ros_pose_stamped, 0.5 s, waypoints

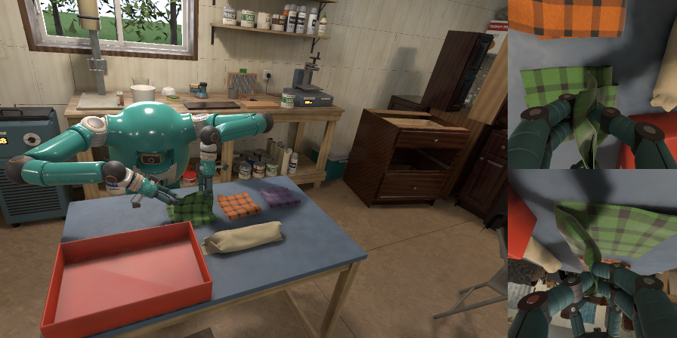R 510 31 84, 9 81 -58, -98 -3 -20, 0, tips 0 -7 143, 12 7 145, -12 8 145. L 506 141 87, 21 -9 -97, 98 2 20, 0, tips 0 4 142, 12 -8 145, -12 -8 145. Base. Camera 1376 -113 689, -79 40 -46, 40 91 11
right_pose: {position: {x: 0.5096, y: 0.0306, z: 0.0841}, orientation: {x: -0.669, y: 0.583, z: 0.261, w: 0.379}}
right_gripper: {position: 0.0000}
right_thumb: {thumb_x: 0.0000, thumb_y: -0.0067, thumb_z: 0.1426}
right_index: {index_x: 0.0115, index_y: 0.0071, index_z: 0.1448}
right_middle: {middle_x: -0.0115, middle_y: 0.0076, middle_z: 0.1446}
left_pose: {position: {x: 0.5058, y: 0.1407, z: 0.0868}, orientation: {x: 0.700, y: 0.705, z: 0.040, w: 0.106}}
left_gripper: {position: 0.0000}
left_thumb: {thumb_x: 0.0000, thumb_y: 0.0044, thumb_z: 0.1421}
left_index: {index_x: 0.0115, index_y: -0.0075, index_z: 0.1447}
left_middle: {middle_x: -0.0115, middle_y: -0.0079, middle_z: 0.1451}
base: {forward: 0.0000, left: 0.0000, turn_left: 0.000}

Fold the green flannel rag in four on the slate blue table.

right_pose: {position: {x: 0.4805, y: 0.0263, z: 0.0607}, orientation: {x: -0.683, y: 0.584, z: 0.222, w: 0.378}}
right_thumb: {thumb_x: 0.0000, thumb_y: 0.0087, thumb_z: 0.1337}
right_index: {index_x: 0.0115, index_y: -0.0064, index_z: 0.1381}
right_middle: {middle_x: -0.0115, middle_y: -0.0053, middle_z: 0.1387}
left_pose: {position: {x: 0.4763, y: 0.1384, z: 0.0647}, orientation: {x: 0.700, y: 0.701, z: 0.056, w: 0.126}}
left_thumb: {thumb_x: 0.0000, thumb_y: -0.0103, thumb_z: 0.1339}
left_index: {index_x: 0.0115, index_y: 0.0050, index_z: 0.1387}
left_middle: {middle_x: -0.0115, middle_y: 0.0058, middle_z: 0.1386}
